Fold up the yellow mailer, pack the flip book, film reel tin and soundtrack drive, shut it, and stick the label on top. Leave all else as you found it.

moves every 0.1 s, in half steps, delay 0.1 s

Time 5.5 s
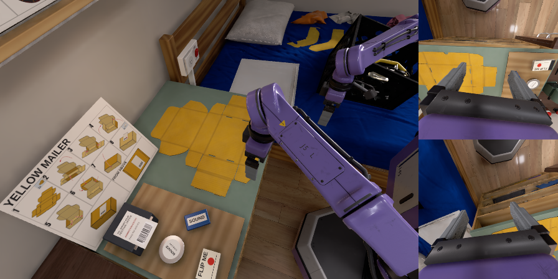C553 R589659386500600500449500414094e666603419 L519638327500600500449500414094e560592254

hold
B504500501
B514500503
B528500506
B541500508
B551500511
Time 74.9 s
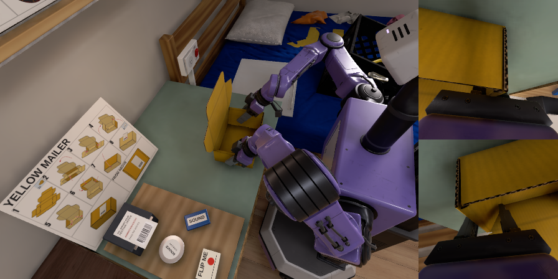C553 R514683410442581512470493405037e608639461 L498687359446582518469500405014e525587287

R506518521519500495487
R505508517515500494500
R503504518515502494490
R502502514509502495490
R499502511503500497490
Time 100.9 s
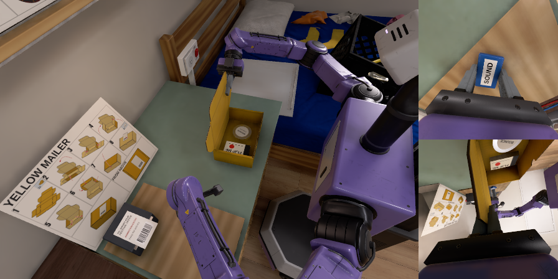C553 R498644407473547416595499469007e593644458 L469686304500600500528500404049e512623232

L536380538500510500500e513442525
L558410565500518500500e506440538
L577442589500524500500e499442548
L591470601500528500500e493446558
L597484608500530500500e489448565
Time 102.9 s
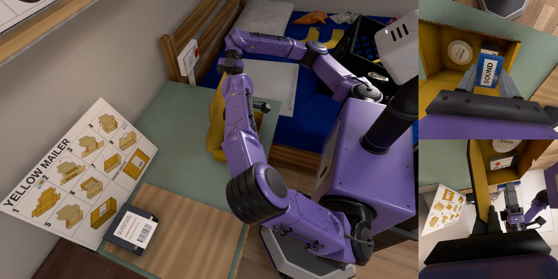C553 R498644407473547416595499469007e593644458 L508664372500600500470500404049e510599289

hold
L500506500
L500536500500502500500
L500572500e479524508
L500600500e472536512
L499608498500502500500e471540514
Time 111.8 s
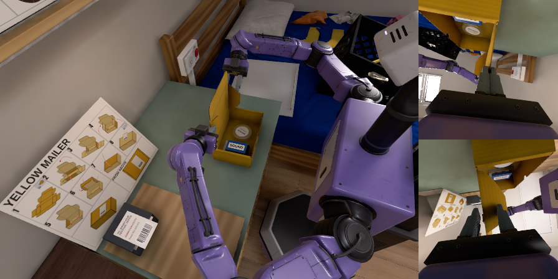C553 R503650413473547416596502471038e599646460 L486650371531547583407498536005e498636247

R481500499
R484500500
hold
hold
hold
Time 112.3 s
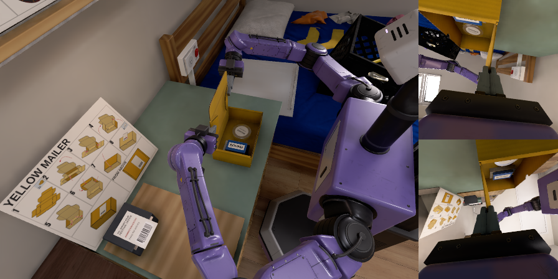C553 R500650413477547415597502475004e594647458 L486650371531547583407498536004e498635247

hold
hold
R494498502501502502540
R494494510501502504540
R506488542501502504540
R518474570501502502537
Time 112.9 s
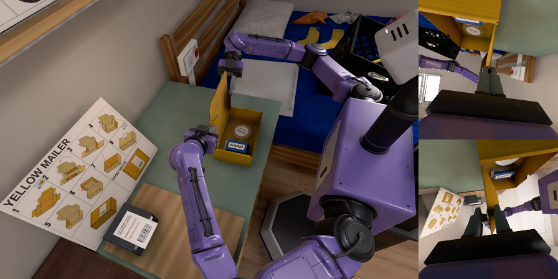C553 R499650413476547415597503475043e593647458 L486650371531547583407498536004e498635247

R516440570507506496500
R506404550514508492460
R489380526523508487460e455424471
R474376509527508486468
R454398490532506487500
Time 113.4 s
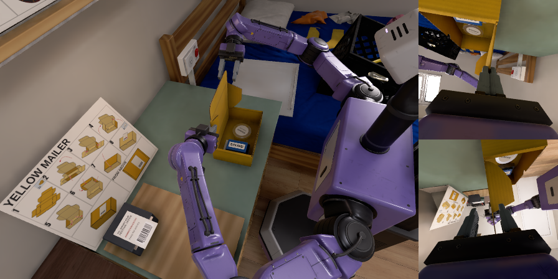C553 R501637424475553419596502472039e592639457 L487650371531547583407498536004e498635247

R437424468534504488500
R435456431528504490500
R442478396523502494500
R452492372517502495500e451474451
R457498362513502496500
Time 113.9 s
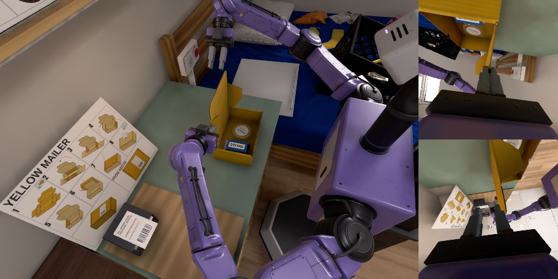C553 R490623416478569431595500469030e576624445 L487650371531547583407498536004e498635247

R459500360512502497500
R461500361510500497514
R473500375510500499500
R491502393508500500500
R520508422512500497500e499488490
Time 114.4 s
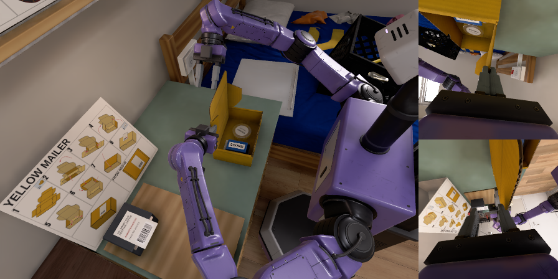C553 R482623390480575437595500469044e568619435 L487650371531547583407498536004e498635247

R546516448517500495500e515490508
R557530465525500493500
R556548472530500489500
R544564477534500488500
R529574484534500488500
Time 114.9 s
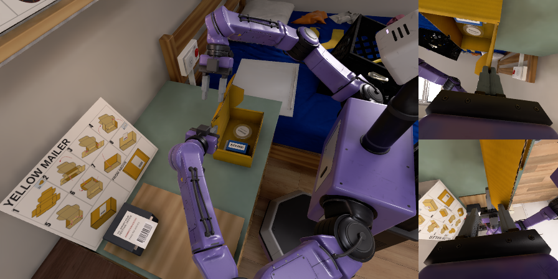C553 R489626379482583448595501469043e570616434 L487650371532547582407497538004e498636247

R516560489524500491500
hold
hold
hold
hold
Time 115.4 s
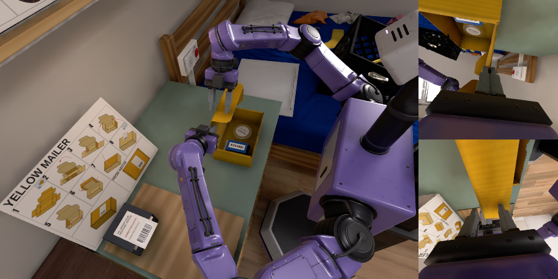C553 R493635377487591461595500469043e570615434 L487650371532547582407498537004e498636247

hold
L494498502501500504540
L490496494503504510540
L480488464503504510540
L470484431502504506535
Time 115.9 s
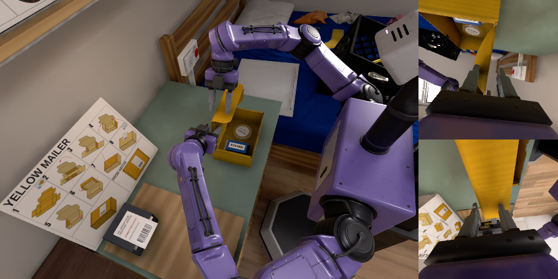C553 R493635377487591461595500469044e570615434 L486650371531547582407496537045e498636247

L464500429493510504500
R496506501502500499524 L460524447483520505460e493508510
R485510506508504498500 L460546470472528506460e478498541
R476516509515506496500 L462560484468532505460e471496560
R485524506521506494500 L469576492472528504460
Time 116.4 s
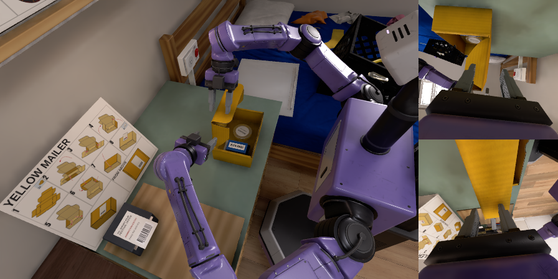C553 R493635376487592462595500469044e570614433 L480651360536554576411494546041e498637245

R502530499523504494500 L475590499478522502500
R512526497 L489606513
R510518497510500497500 L507610531
L523600560
L533578582e481524551
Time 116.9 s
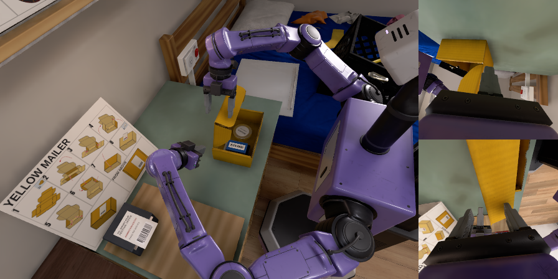C553 R493639377490596473594500466068e568612429 L476668361545564563419500558000e494639255

L533552582e482518555
L527532567
L518516541
hold
hold
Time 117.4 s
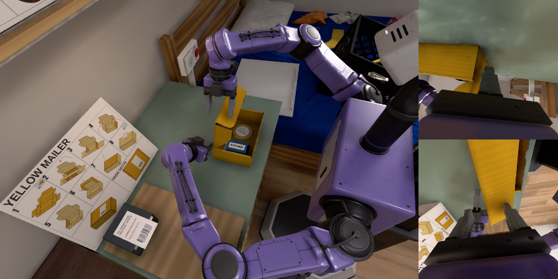C553 R493639376491596474594500467068e568612429 L482679374545564562419500559000e491642264

hold
hold
hold
R519522493508500498500e503504510 L508500498
R539542485515500496500 L513500494
R555562480527498492500 L513500494
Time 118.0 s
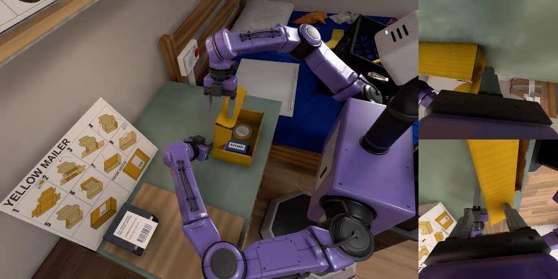C553 R493640376491596475594500467068e568612429 L482679375545564562419500558000e491642264

R559574479535500490500
R555580480538500494500
R548580485537500498500e502490491
R531562491526500503500 L500502500500500500500
hold
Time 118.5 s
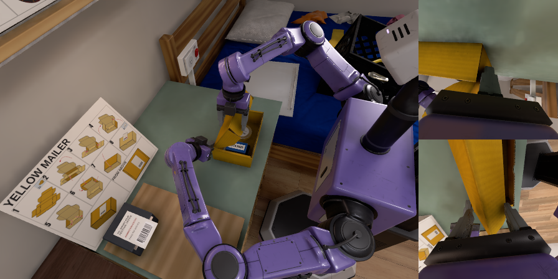C553 R504652372496600495594502467069e570609428 L484679374544564563419500558000e491642263

hold
R497512503
hold
hold
R495508504
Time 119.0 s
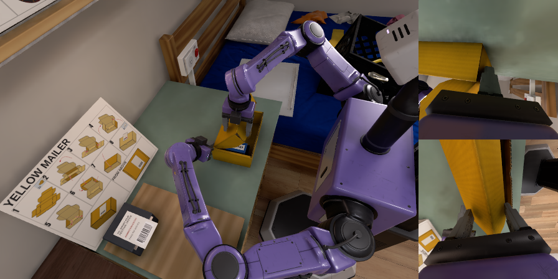C553 R507656371496600501594504467069e570609428 L484679374544564563418500558000e491642262

R504518501502500501500 L500502500
R515530496503500503500
R521540494506500513500 L499502498498500501500
R521542494508500523500
R519542495509500526500
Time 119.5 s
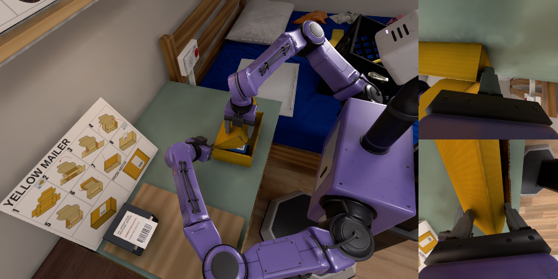C553 R509660370494600502594506467068e570609430 L484679374544564563418500558000e491642262

R517542495506500523500 L500500500500500500500
R515538496504500515500
R512534497e499514513
R513532496499500496500
R515530496496500485500 L497496497
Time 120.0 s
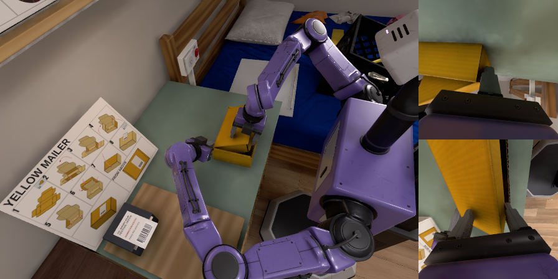C553 R512667369479598507592522468069e573610433 L484679374544564563418500557000e491642262

R513530496490500472500 L479474470
R510526497487500462500 L461450442501498502500
R506524498486500456500 L452446426499492513500
R504522499486500458500 L454458424497486526500e528484428
R502518499489500468500 L459470422496482537500
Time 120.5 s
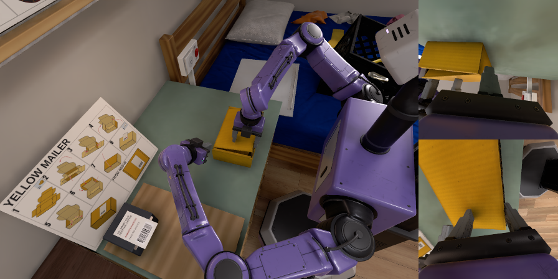C553 R514671368494600502594506467069e570613433 L479674368542565563417498556000e493639258

R501510502492500477460 L463476419497478540536
R500476508494500487460e497500497 L464478415496478545500
R500442521498500494460e513484501 L463478413496476545500
R498434551500500500481e530482517 L464478410496476545500
R494446581501500504500e541490534 L464478408496476545500
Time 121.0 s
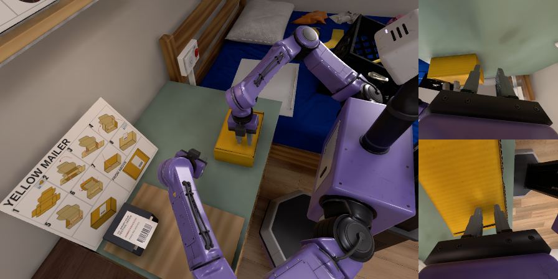C553 R514670369509600497594491468028e568614431 L471669352514574566414476545036e501637241

R492468606502500506500e547504549 L464480408496476545500
R492482619502500508500e551514554 L462480409494476545500
R491488623504500507500e551518554 L464482408494476545500
R491490623504500507500e549520551 L463482406494476545500
R491490623504500507500e548522547 L463486406496476547500
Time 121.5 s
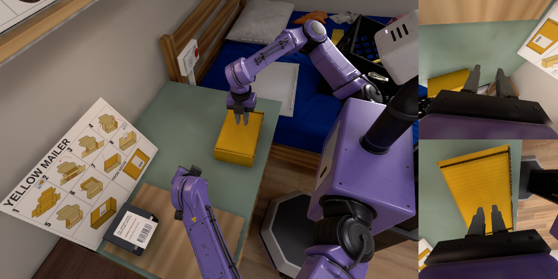C553 R513662388505600498594495468019e577614440 L464665334480575564419451532036e513641226

R492492619504500507500e545522541 L463488404496476545500
R493494600 L465490406496476545500
R496496574504500505500 L465492406494476545500
R498498544 L465494404494476545500
L465494404496476547500
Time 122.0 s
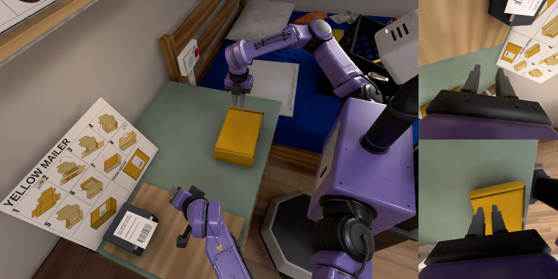C553 R512661410501600499595499468019e585618448 L457662315448565556433429521036e527648215

L467494403496476547500
L469492403496476547500
L469492403496474545500
L472492406495476543500
L476492422496480537500
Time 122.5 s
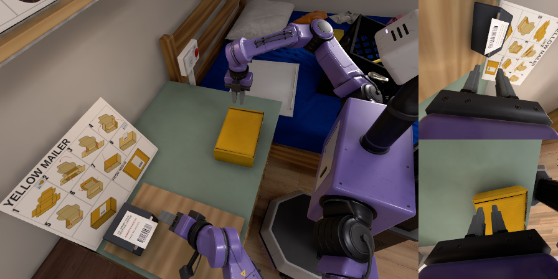C553 R512661412500600500595500468019e587618448 L450661296423545544456411513036e543657209

L482494443497486528500
L488496466499490517500
hold
hold
hold
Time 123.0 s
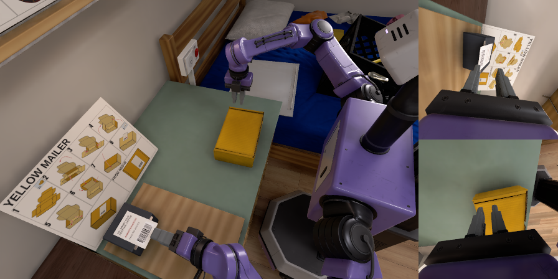C553 R512661412500600500595500467019e587618448 L446660285412531535471405511036e552662208

hold
hold
L490532503500502500500
L479560506
L463562510
L454544515
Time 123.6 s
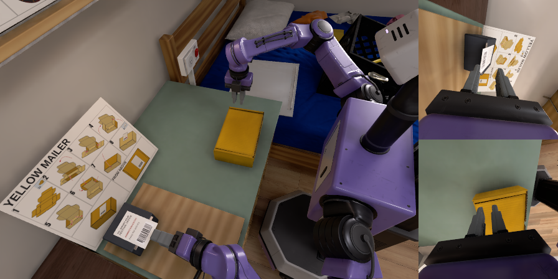C553 R512661412500600500595500468019e587618448 L445663286412531535471405511036e552662208

L450520520
L448508521
L459502518
hold
L489500505
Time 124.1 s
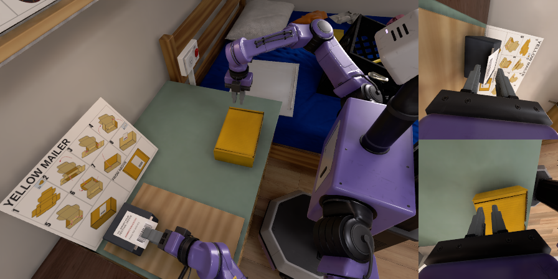C553 R512661412500600500595500467019e587618448 L435669289412531536471405511036e542659209

hold
hold
L498500501500500500464
hold
hold
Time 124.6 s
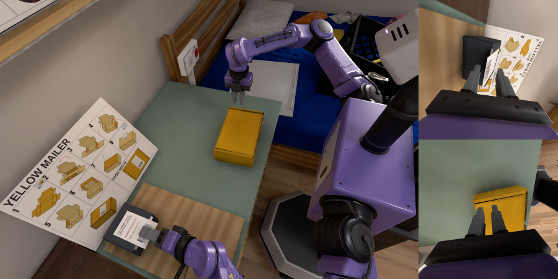C553 R512661412500600500595500467019e587618448 L434669290412531536471405511031e540659210

hold
L502506499
hold
hold
R500500500500496500500 L498486501495500491500
R502500499500494500500 L494466502493500483500
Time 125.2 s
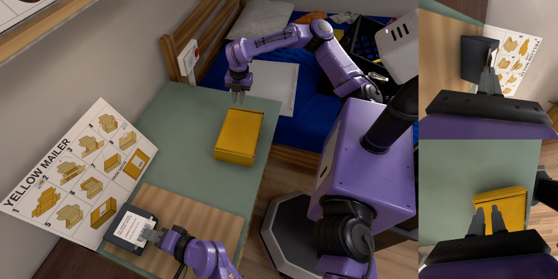C553 R512661412500600500595500467019e587618448 L434668290411529536473404511000e540659210

L490438503492500479500
L492420508492500479500
L514418534493500481500
L540428560494500485500
L565450585495500489500
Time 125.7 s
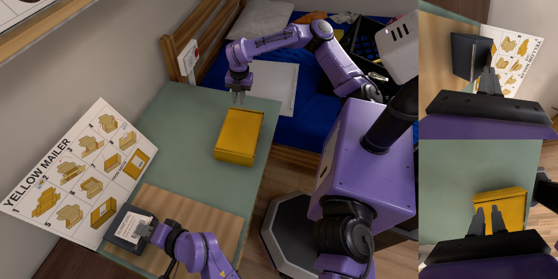C553 R512661412500600500595500470019e587619448 L433658291415541534462409515000e534654212

L582474600
L590490608499498496500
L593498611499496498500
L596502612
L596504614
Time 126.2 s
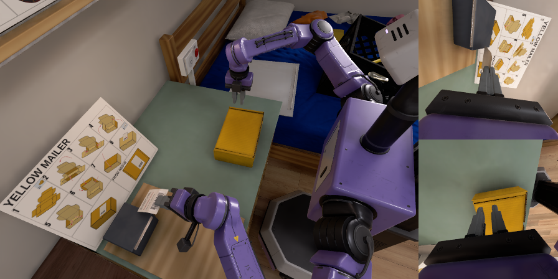C553 R512661412500600500595500470019e587619448 L448652309417546532457411517000e524647217

L596504614499498498500
L596502614499498498500e417426590
L598502612499498498500e420420608
L598504614499498498500e425416625
L598504614499498498500e437410640
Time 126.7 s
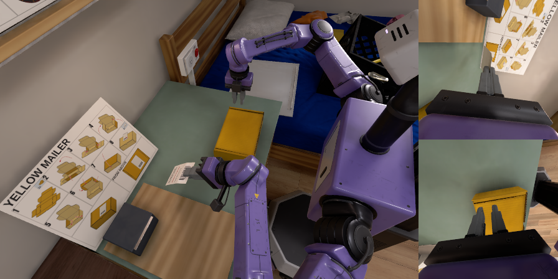C553 R512661412500600500595500470019e587619448 L467652332417547530456412516000e509633231

L598504614499498498500e451408653
L596502612499496498500e471406662
L598502612e491408667
L598502614e510414668
L598504614499498498500e528422667
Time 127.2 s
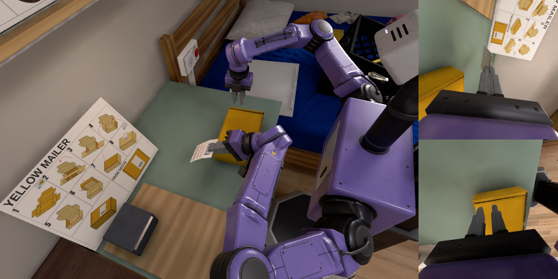C553 R512661412500600500595500470019e587619448 L486653353417548528454412516000e500615261

L598504614e541434663
L598504614499498498500e554446657
L600504613e563460651
L597504608499498498500e567472637
L579504590e559484608
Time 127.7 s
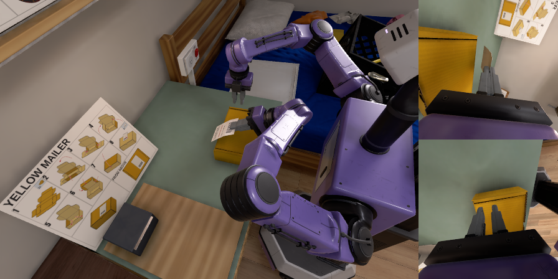C553 R512661412500600500595500470019e587619448 L505653376417549526453413515000e508602293

L558502567e544494577
L534500540
hold
hold
hold
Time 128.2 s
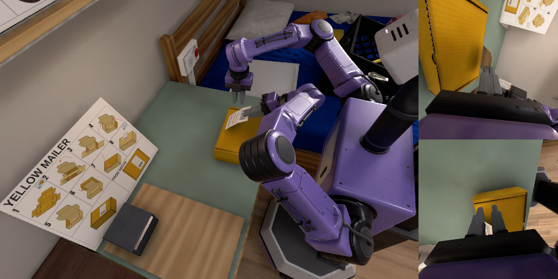C553 R512661412500600500595500470019e587619448 L516654388417550525453413515000e517600308

hold
hold
R496500487 L502522499
R491502469 L504544499500502500500
R484510442500502500500 L511562495e498516521
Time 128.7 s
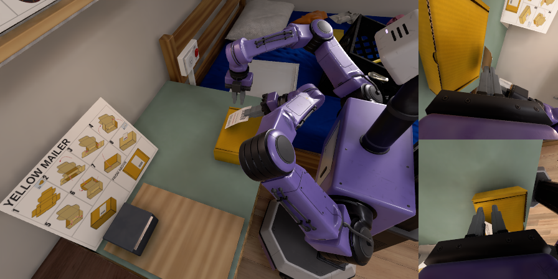C553 R512661411500600500595500470019e587619448 L516655389417550526453413515000e517600309

R475522420 L517566493
R472536406e442502464 L521560492
R472546406e440510465 L519554493
R478552429 L513540494
R487554454 L508526498
